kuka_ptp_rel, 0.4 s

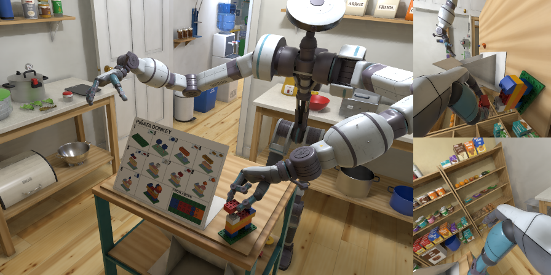R joints 22 59 30 92 78 -59 44, 681 -692 1145, 52 62 -59, 76 -65 0, 119, tips 21 -14 152, 30 130 154, 6 130 155. L joints 122 37 -125 93 4 11 23, 837 28 1002, 75 -28 -60, 34 94 -1, 13, tips 21 -35 153, 23 -81 154, 9 -55 79. Torso joints 493. Base. Camera 1573 311 1628, -78 -43 -45, -51 86 6

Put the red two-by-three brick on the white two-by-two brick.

L: PTP_REL {A1 -2.10, A2 -0.08, A3 0.99, A4 -1.67, A5 -0.41, A6 0.68, A7 -0.95}
L: GRIP(0.0)
